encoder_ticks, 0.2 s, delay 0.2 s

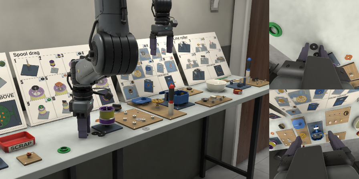R joints 84 62 -110 115 -68 -13 141, 379 -320 1033, 0 0 -100, 0 -100 0, 94. L joints -23 10 -15 101 -11 -76 72, 257 183 813, 0 0 -100, 69 -72 0, 37. Torso joints 618. Camera -637 734 1254, 72 -64 -27, -66 -75 0
3003,2751,793,3354,1279,1899,3652,94,1783,2157,1878,3194,1923,1186,2868,37,618

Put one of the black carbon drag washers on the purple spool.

3003,2751,793,3355,1279,1899,3652,94,1783,2159,1875,3192,1925,1192,2869,24,618
